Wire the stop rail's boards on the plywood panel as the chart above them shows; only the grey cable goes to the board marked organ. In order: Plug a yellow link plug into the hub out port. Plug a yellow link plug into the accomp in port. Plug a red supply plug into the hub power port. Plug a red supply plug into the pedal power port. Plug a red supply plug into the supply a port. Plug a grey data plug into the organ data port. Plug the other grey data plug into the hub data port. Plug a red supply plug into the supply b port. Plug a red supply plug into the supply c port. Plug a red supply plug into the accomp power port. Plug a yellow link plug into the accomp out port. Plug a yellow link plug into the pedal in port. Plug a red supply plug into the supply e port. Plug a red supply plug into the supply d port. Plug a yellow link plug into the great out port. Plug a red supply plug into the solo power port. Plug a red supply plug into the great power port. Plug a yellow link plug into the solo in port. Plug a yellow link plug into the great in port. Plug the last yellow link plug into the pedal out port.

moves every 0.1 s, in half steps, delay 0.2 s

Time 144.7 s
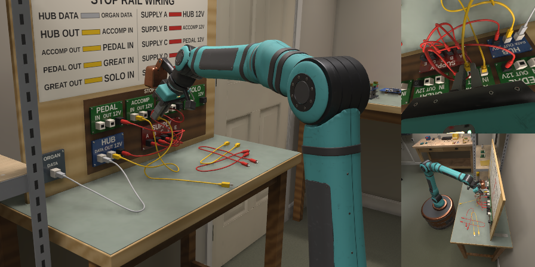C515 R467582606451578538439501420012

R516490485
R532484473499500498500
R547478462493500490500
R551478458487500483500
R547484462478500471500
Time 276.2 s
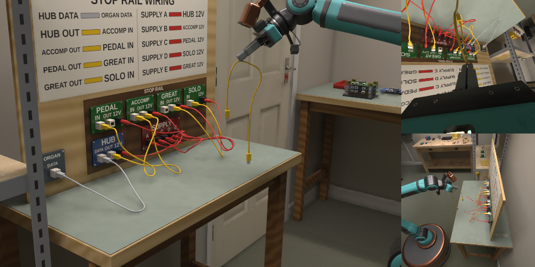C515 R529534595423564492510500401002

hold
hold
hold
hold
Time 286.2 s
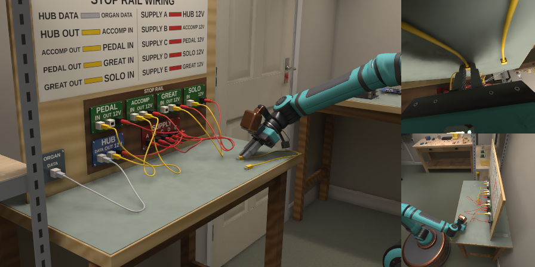C515 R538622630431564467542500409012

R499442493500504500500
R495412487500512500500
R490392478502524501500
R483382470501536503500
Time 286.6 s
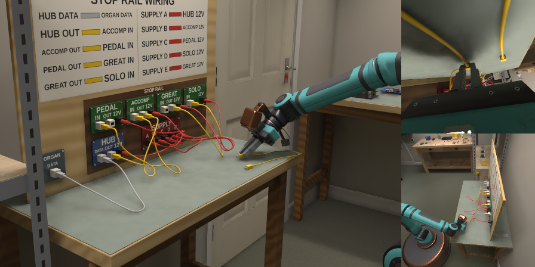C515 R538619630431564468542500409012

R471382464501544503500
R465384462499548502500
R455388462499550502500
R447392462499552504500
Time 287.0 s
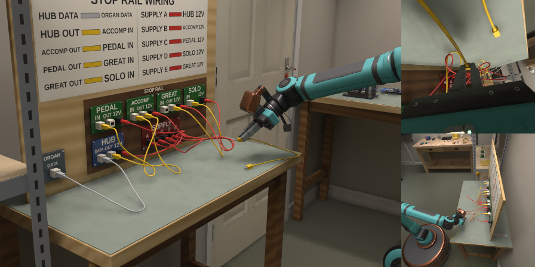C515 R536603627427565479528500404012

R435402464501552504500
R420412467502552504500
R408426473500552504500
R399442478500552504500
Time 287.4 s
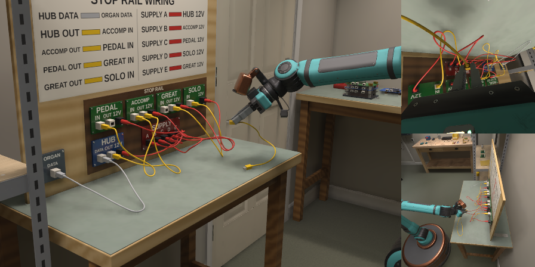C515 R528587621424565499501500400012

R391456484501552504500
R386468492501552504500
R383482505501552504500
R385496517501550504500
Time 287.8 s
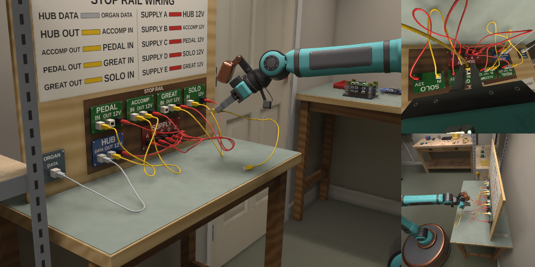C515 R513578617426564520474500404012

R391508529502546504500
R403520538502538504500
R421526539501526502500
R441524534501516502500
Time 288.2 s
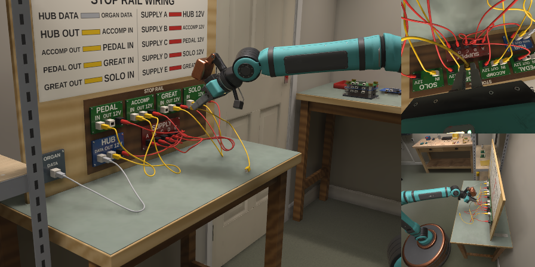C515 R495577619434564539449500414012

R461518525
hold
hold
R498498501
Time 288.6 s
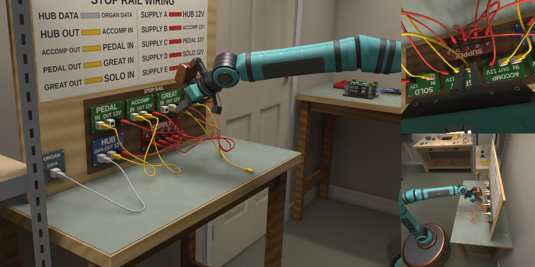C515 R484581625438563547440500420012

hold
hold
R492496506500498500500
R484496512500496500500
R479498516
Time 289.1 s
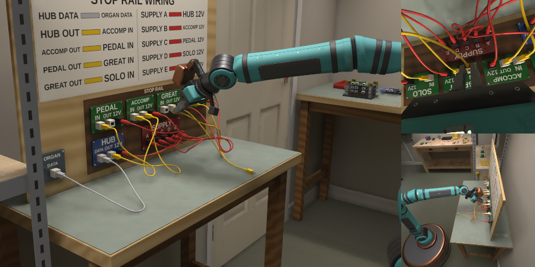C515 R482581626438563547439500421012

R479498516
R482498513
R486498511
R486496511
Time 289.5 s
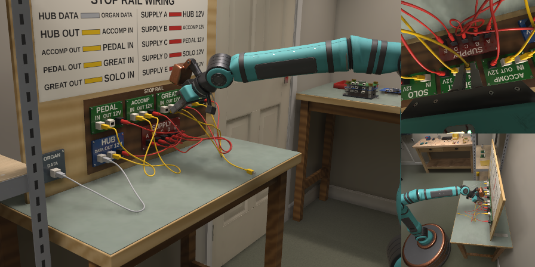C515 R480581628438563546440500420012

R487496509501498502500
R486498511
R486498511502500503500
R485498511504500505500
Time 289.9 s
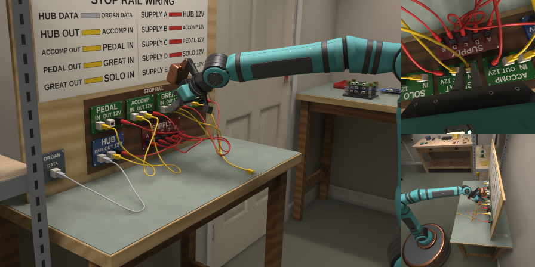C515 R477581630438563546441500420012

R485498511
R489498508
R492498506
R498498501
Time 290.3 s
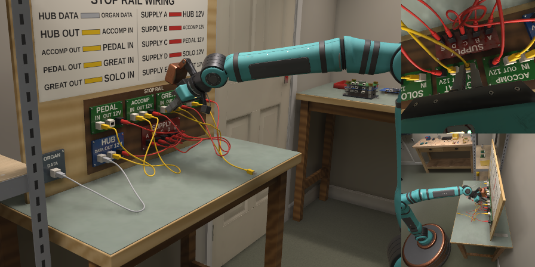C515 R476581631437563546441500419012

R505498496501500502500
R506496495
R506496495
hold
hold
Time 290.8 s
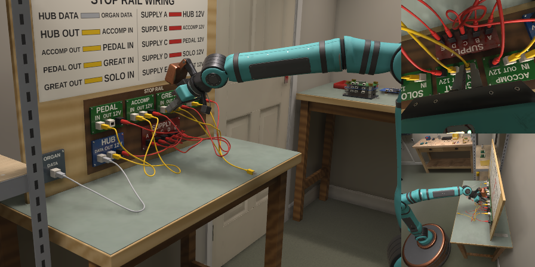C515 R476581631437562546441500420012

R505496496499500498520
hold
hold
hold
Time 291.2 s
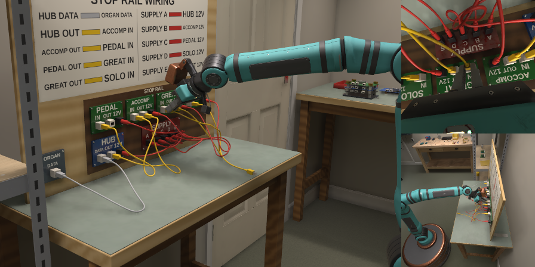C515 R476581630437563546441500419024

R505496496
R519488486
R535478474501498502500
R555468460501488502500
R567464449500476500500
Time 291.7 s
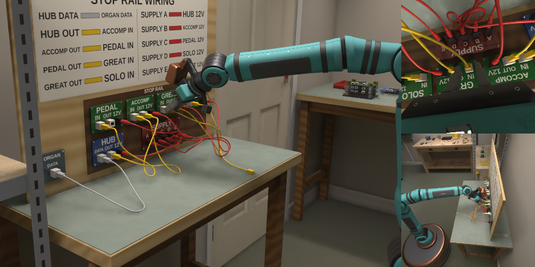C515 R477581630438563546441500419032

R567468445500462500500
R561474447500454500500
R555478451498448501500
R553484455498446501500
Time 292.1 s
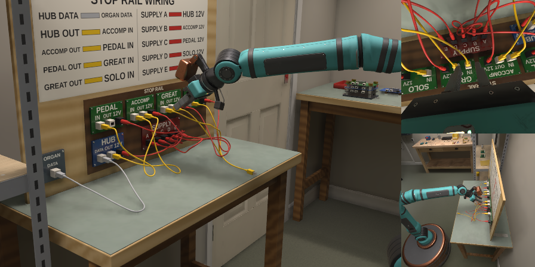C515 R486577623433563540449500414032

R555488457498446501500
R557492457500446500500
R559496457500444500500
R559500458500444500500
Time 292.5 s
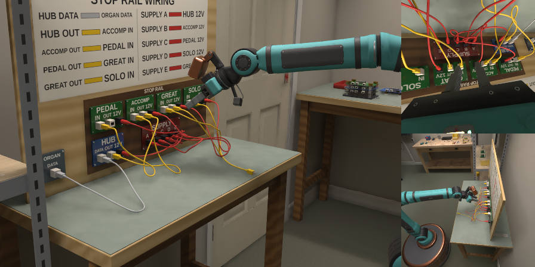C515 R494575616425563520474500403032

R559504459500444500500
R560506461500444500500
R561508464500444500500
R562512464500444500500
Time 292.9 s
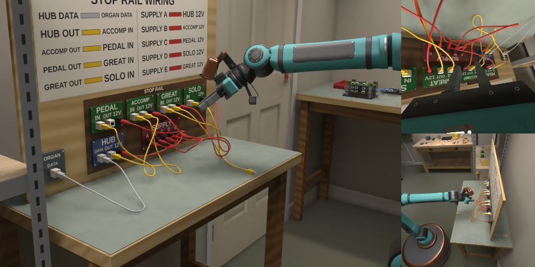C515 R503575610423564498503500400032

R563516466500444500500
R564518467500446500500
R566520467498446499500
R567522469498446499500
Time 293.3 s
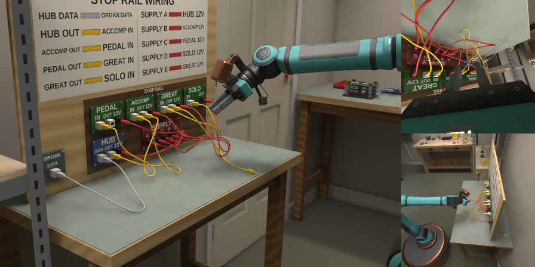C515 R512577605427564476531501405032

R566524470499444497500
R565528473501444498500
R561534474501444498500
R560538477501444498500
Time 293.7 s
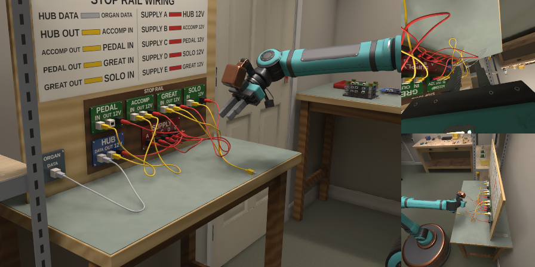C515 R522580600436563456557500418032

R556544478500444497500
R553548481500444497500
R549554484500444497500
R543558488501446497500
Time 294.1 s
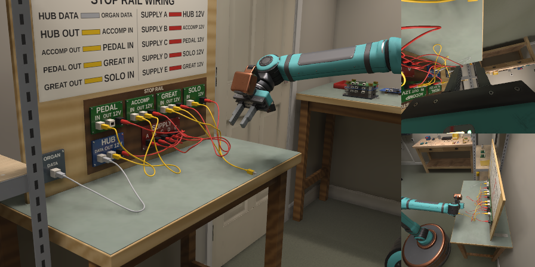C515 R531586596452564440578501438032

R536560491501446497500
R530564494501448497500
R525574497499454498500
R519582500499466498500
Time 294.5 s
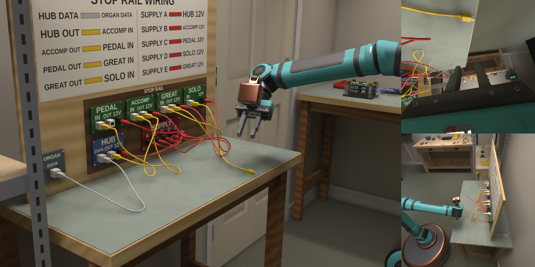C515 R537594594471564429593501462032

R513578501500478500500
R510566500
R506542499
hold
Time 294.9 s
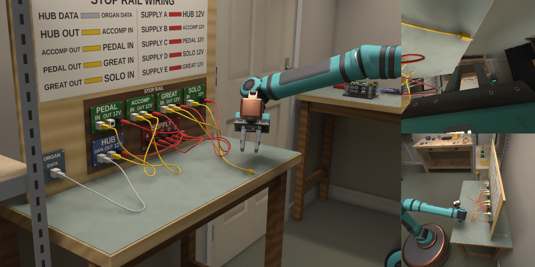C515 R540606594486564424598500482032

hold
hold
hold
R502498500
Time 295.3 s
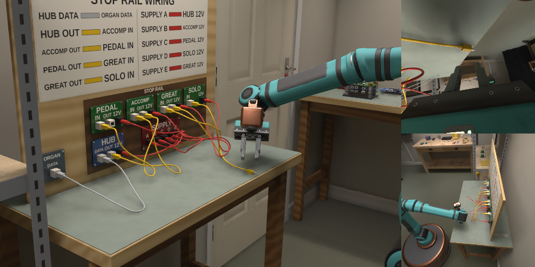C515 R541612594488564424599500485032

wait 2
R504514499500498500515
R506530501500494500500
R508546501500492500500
R508550501500492500500
R506544499500494500500
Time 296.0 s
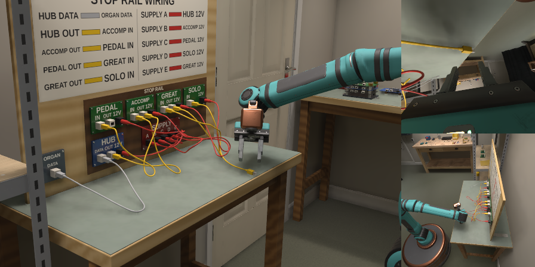C515 R541614594489564424599500486047

R506534499
hold
hold
R502502498
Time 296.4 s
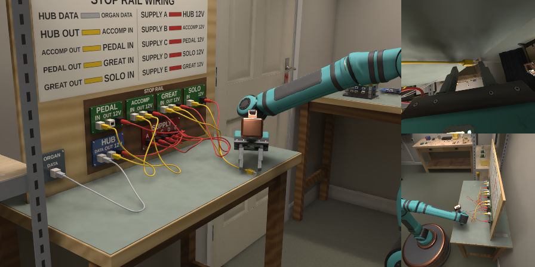C515 R541621594491564424599500489047

hold
hold
hold
R502498500500500500460
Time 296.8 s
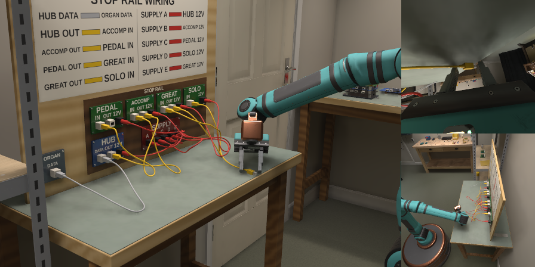C515 R542623594492564424599500489047

R502498500500500500460
R502498500500500500468
hold
R502494496
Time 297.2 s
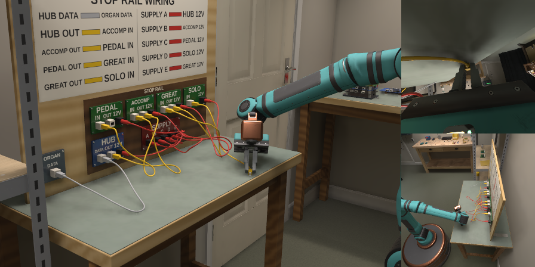C515 R542623594492564424599500489011

R505480489
R510462477502502500500
R516446460502512500500
R520438444500522500500
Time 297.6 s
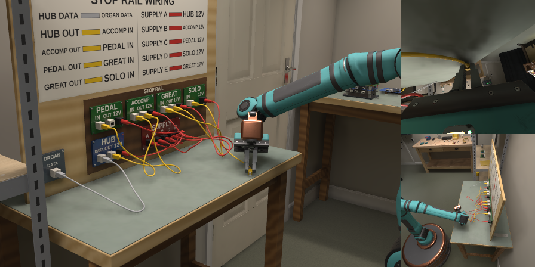C515 R542622594492564424599500489011

R521438437500536500500
R516444435500546502500
R508448437500552502500
R501452435501554502500
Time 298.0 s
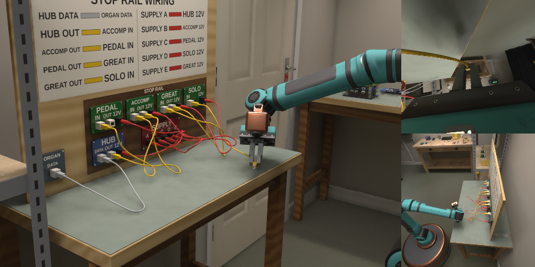C515 R544613586483565426597499477011

R493452437498554501500
R484454437498554501500
R478454439499556503500
R473454439501556502500
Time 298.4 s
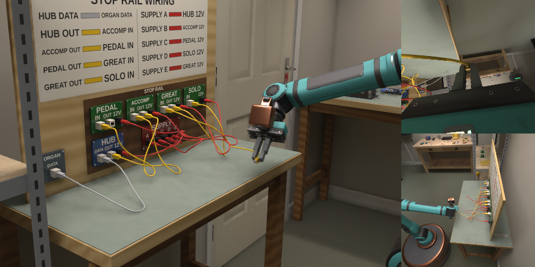C515 R544606576463565433587500451011

R468454442501556502500
R464456444501554502500
R463458447500554503500
R465462449499550501500
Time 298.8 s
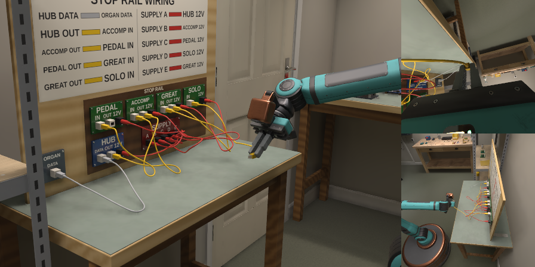C515 R539599567445565447569500428011

R469464455499544502500
R474468463499536502500
R482476475
R491484486501512503500
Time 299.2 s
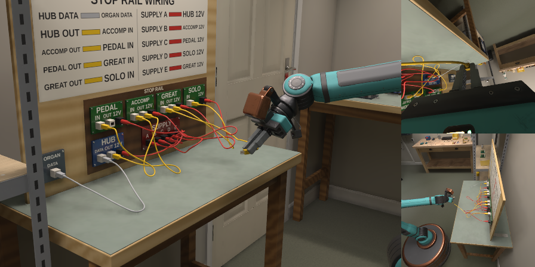C515 R534594560434565463549499413011

R498492495
hold
hold
hold
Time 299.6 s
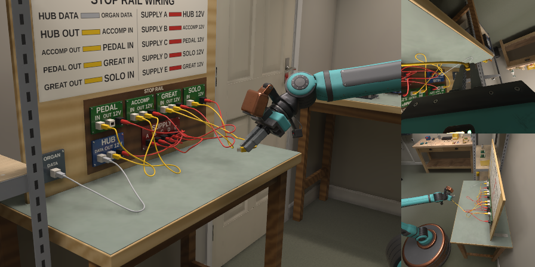C515 R532592557431564468542500409011

hold
hold
R502500501
hold
hold
R502500501
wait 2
R483486499500508500500
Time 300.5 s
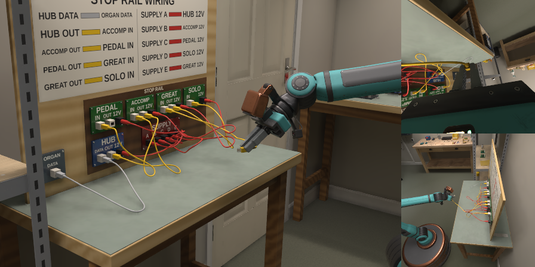C515 R532592557430564468542500409011

R460474497500516500500
R426458495500528500500
R401444492500538500500
R381436491499546502500
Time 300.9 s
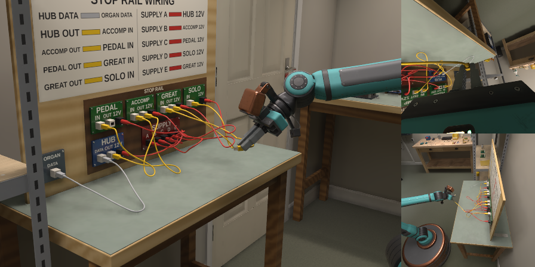C515 R529590557429565471538500407011

R371432489501552503500
R373440494504550499500
R382450498511546496500
R403464505521538488500
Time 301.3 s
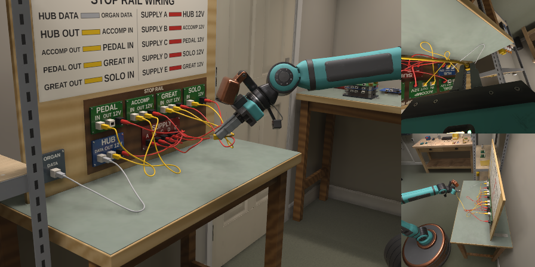C515 R511582556425566489515500401011

R423476510531532484500
R440482511538526478500
R448488513543524477500
R449490515545522475500
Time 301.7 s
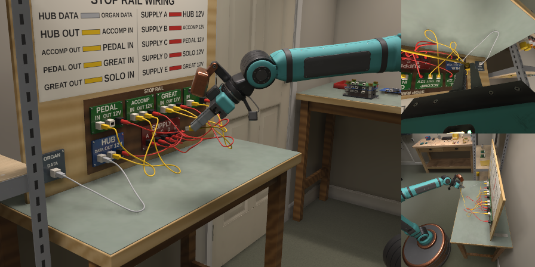C515 R496577556430570511495511401011

R449492516546520476500
R450492517546520477500
R450492518546520478500
R450492517548518479500
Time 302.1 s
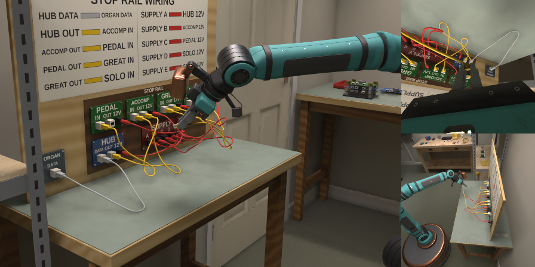C515 R487576559442573535488535407011

R450494516547518478500
R450494517549516479500
R450494517549516481500
R450494518552516482500
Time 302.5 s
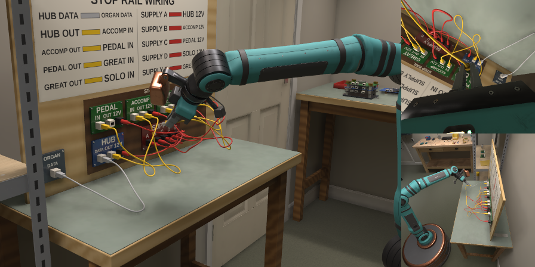C515 R479575561455568558485558420011

R449494519552514483500
R449496519552514483500
R449496522552512484500
R452500523552510486500
